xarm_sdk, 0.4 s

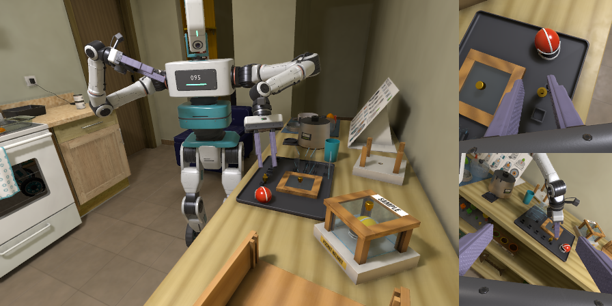R 373 -87 371, 0 92 -39, 94 14 32, 128. L 555 348 83, 52 12 -85, 21 -98 -1, 36. Base. Camera 1303 362 446, -90 -17 -39, -16 98 -6
right.set_servo_cartesian([372.6, -87.3, 371.1, 140.5, -59.3, 133.6])
right.set_gripper_position(850)
left.set_servo_cartesian([554.7, 348.1, 82.7, -179.3, -32.0, 11.5])
left.set_gripper_position(241)
base.move(0.0, 0.0, 0.0)

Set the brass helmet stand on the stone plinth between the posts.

right.set_servo_cartesian([372.2, -86.7, 371.3, 140.5, -59.3, 133.7])
left.set_servo_cartesian([556.8, 341.8, 72.6, -180.2, -32.1, 11.3])
